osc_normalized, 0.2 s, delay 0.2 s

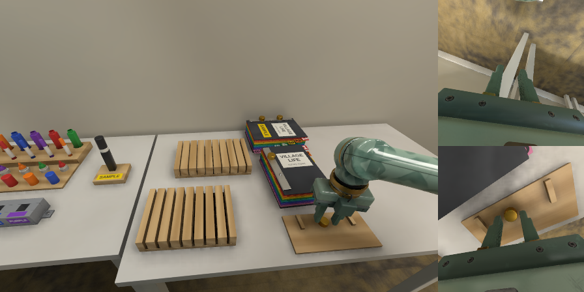R 388 -352 885, 0 -1 -100, -39 -92 1, 33. L 294 149 662, 19 -22 -96, 8 97 -21, 28. Base. Head -12 37. Camera 171 -19 1337, 78 -17 -61, -21 -98 0

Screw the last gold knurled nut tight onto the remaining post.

[-0.001, -0.001, -0.011, 0.000, 0.000, 0.000, 0.41, 0.000, 0.000, 0.000, 0.000, 0.000, 0.000, 0.48, 0.000, 0.000, 0.000, 0.000, 0.000]
